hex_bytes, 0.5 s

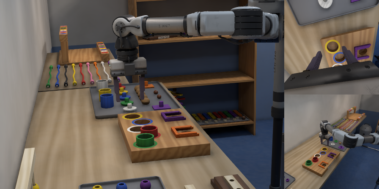R -57 384 1451, 1 100 -1, 99 -1 16, 66. Base. Camera 481, -1 25 97, 100 5 0

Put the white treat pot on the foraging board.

E06745807800800800668800800800
